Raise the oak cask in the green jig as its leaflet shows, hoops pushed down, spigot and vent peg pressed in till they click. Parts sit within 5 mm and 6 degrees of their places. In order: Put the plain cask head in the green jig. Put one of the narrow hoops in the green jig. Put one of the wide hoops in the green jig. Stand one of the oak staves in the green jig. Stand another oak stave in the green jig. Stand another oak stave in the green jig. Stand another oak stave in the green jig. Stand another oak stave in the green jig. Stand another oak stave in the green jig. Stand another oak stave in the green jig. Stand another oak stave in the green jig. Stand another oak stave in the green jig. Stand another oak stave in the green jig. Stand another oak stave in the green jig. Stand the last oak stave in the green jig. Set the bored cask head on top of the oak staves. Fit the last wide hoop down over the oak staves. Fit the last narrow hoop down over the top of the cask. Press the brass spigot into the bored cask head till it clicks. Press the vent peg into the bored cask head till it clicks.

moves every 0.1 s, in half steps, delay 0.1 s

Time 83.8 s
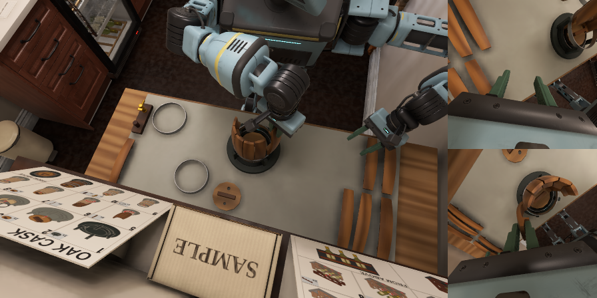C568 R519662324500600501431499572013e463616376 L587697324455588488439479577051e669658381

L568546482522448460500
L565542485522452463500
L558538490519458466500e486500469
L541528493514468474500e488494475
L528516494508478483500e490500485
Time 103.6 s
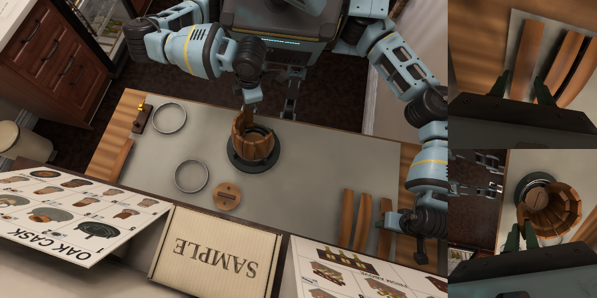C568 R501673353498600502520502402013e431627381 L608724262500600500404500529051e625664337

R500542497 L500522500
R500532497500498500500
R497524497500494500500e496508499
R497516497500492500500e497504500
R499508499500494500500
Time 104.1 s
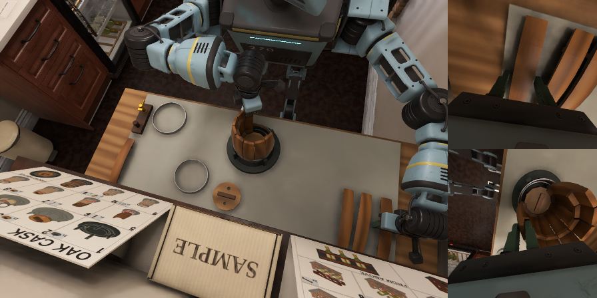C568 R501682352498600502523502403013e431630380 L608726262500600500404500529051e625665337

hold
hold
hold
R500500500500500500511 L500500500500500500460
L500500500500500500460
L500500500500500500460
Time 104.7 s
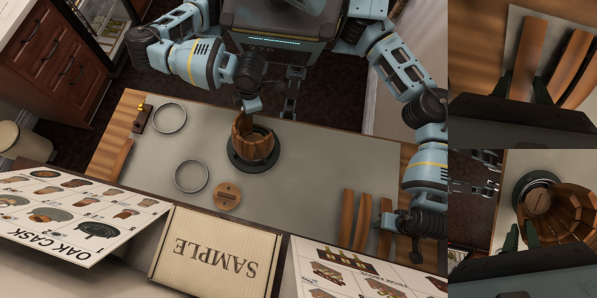C568 R501682352498600501525502403024e430631380 L608726262500600500404500529039e625665337

L500500500500500500490
R500488500 L500488500500500500490e499488496
R500466500 L500468500500500500490
R504448499501508499500 L497440503499502501500
R511438497504520496500 L492418511497506506500
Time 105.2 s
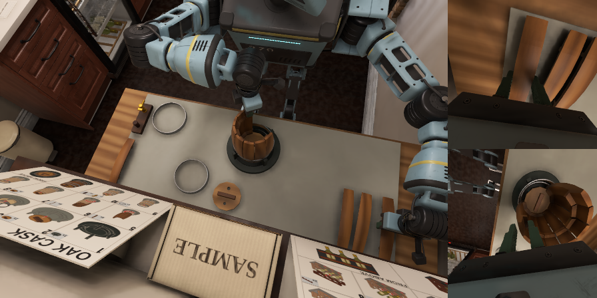C568 R501678352498600502524502403024e431629381 L608722262500600500404500529037e625663337

R520444494507534493500 L478414523494514511500
R527464493508546491500 L461434543490524518500
R534480491510552490500 L448452558486532526500
R538482490513560487500e518484498 L437460576482540533500
R541480487513566487500 L427464586481546537500
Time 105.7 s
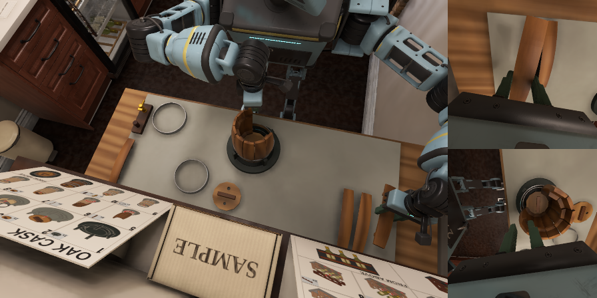C568 R507667350509599508486509401024e435624381 L599703273483598491413490549037e639657345

R542478485513568487500 L422466591479548538500
R542478485515568487500 L422466591479548538500
R542478485515568487500 L422466591479550538500e544504549
R542478485513568487500 L422464594479550538500e537502545
R541476484513568487500 L423462595479548538500e532504542
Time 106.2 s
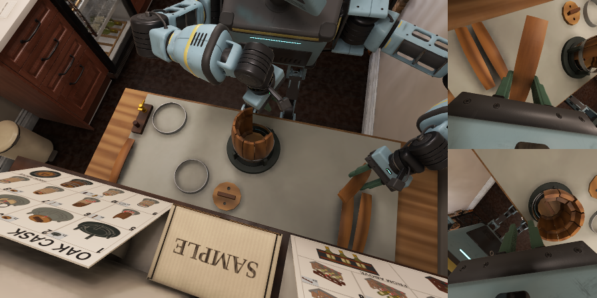C568 R520660346529595509429528436024e440619381 L576693300444582489454480586037e658659363

R539476483513568487500 L425462597479548538500
R541478481513568487500 L423462595479550538500
R541482481513568487500 L425464597479550538500
R538478481513566487500 L432462590481546537500
R534480486511558489500 L441466583483540534500
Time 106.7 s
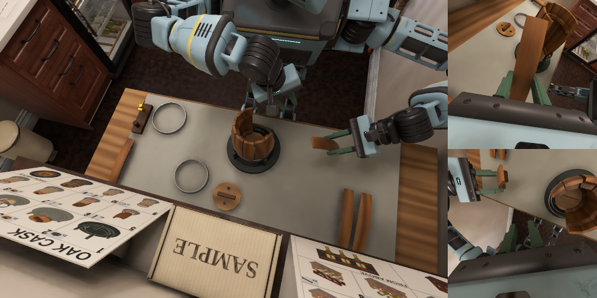C568 R530654341542591499410542488024e442614382 L558684324420560504497489599037e662661368

R525484488508544491500 L454476564486532526500
R517490491506530494500 L468484541492522517500
R508496494503516497500 L483492520
R501500499 L494498506500502503500
L500498500499500501500
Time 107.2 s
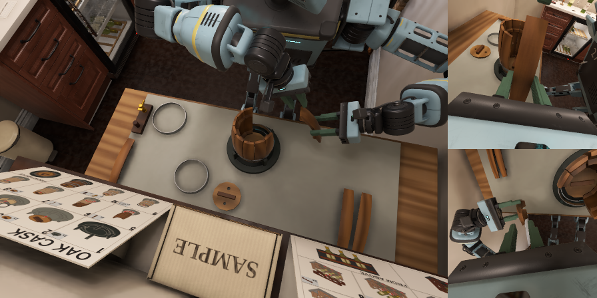C568 R535651339546588491414547518024e445610385 L549679336413547517519499598037e661663368

hold
L501500499
hold
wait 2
R508514494
R517526491501498499500
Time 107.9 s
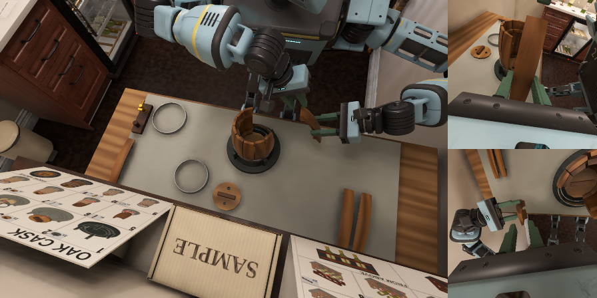C568 R535651339546588491414547517024e445610385 L549679336413547517519500598037e661663368

R523534491
R521536493
R518532496
R514526497e513504496
R508516500 Le499494499
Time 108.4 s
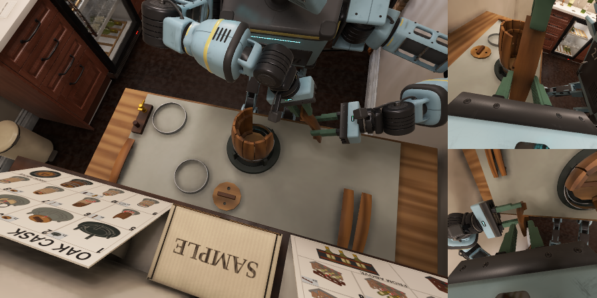C568 R540660337547588492414548517024e449613381 L549679336413547517519500598037e661663368

R503504500500500500476
R500498500
hold
hold
L500500500500500500517
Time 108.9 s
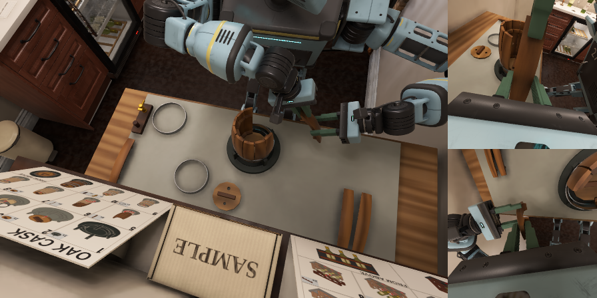C568 R541662337547588492414547517013e450613381 L549679336413547517519500598037e662662368

hold
hold
hold
R497500500500498500500 L503498500
R479500507499492504500 L518490498
R461500515497482509500 L535484490501498499494
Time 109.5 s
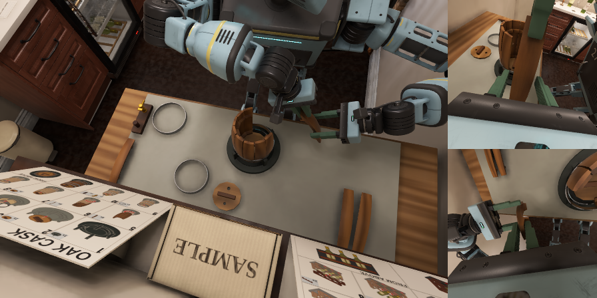C568 R541662337547588492413547517013e450613381 L549679336413546517519500598054e662662368

R458500523496464518500 L551492471507486490500
R462502527495448528500 L559506451513472479500
R465502530493438533500 L549526439520460469500
R462500530492432534500 L536544432522452463500
R459500530490430530500 L529554430522450460500
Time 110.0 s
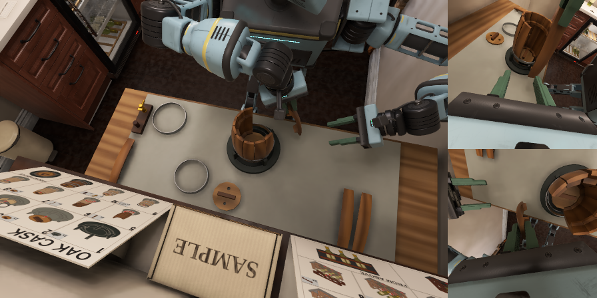C568 R531662343529596502406529480013e449613381 L562679327418558506500489599048e665660373

R456500530490430524500 L529552430522448460500
R454498530492428517500 L530552432524448459500
R452498529492426514500e475500512 L532552433524448459500e466494452
R454498527492430509500e468502513 L532552436522448460500
R458496526494436506500e463506512 L533548437522448460500
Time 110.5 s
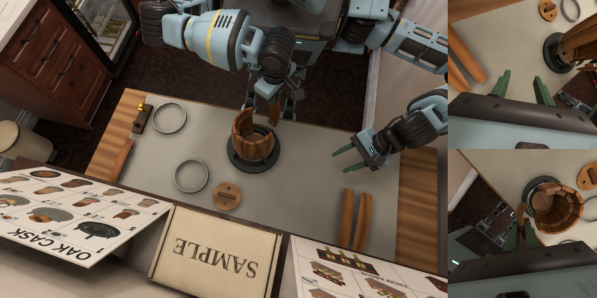C568 R519662351505600503436506423013e447613382 L570694308447584489448478583048e658659363

R466498520496450504500 L532548439522448460500
R476500513497466503500 L533548440524448462500
R489500506499482501500 L532544445522452463500
L528540452519458466500
L519530466514468474500
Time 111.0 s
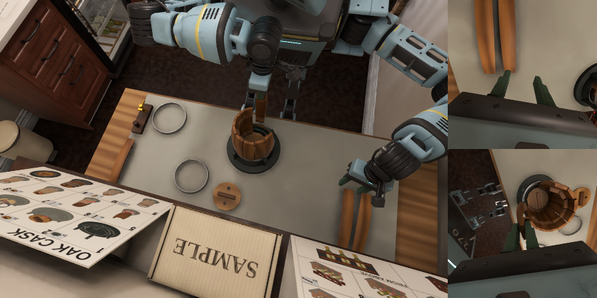C568 R511662356500600500472500404013e440614384 L580707290489599495409492541048e640659345

L514520477508478483500
L507510490504490490500
hold
L500500500500500500500
hold
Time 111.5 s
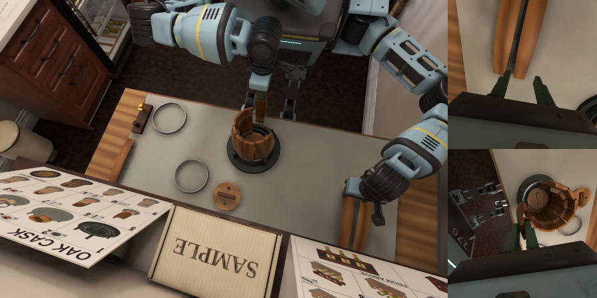C568 R511662356500600500472500404013e440614384 L583711286501600500404501527048e635659342

hold
hold
R496514490501504501500 L504524510
R491530480503508500500 L507546518500502500500
R494544483 L507556518
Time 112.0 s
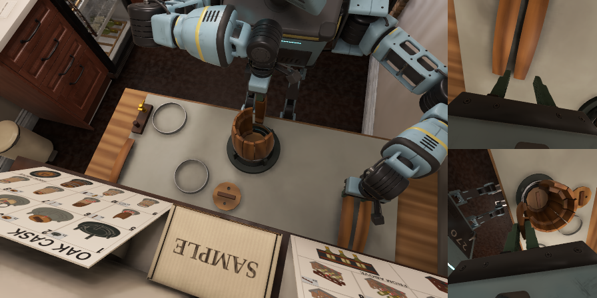C568 R510665354500600501469501405013e439616383 L584716288500600500404500528048e637661343

R496550493 L504552513
R499552499 L503548508
R499548499 L501538504
R499540499 L500522500
R497532497501498501500
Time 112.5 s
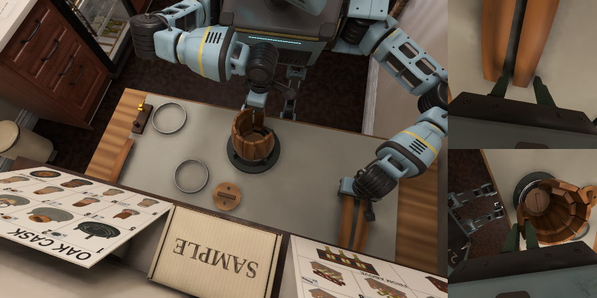C568 R509677353500600501469501405013e438622380 L585727290500600500404500528048e638665344

R497524497500494500500
R496516499500492500500
R497508500e499498501
R500502500500498500500 L500500500
hold
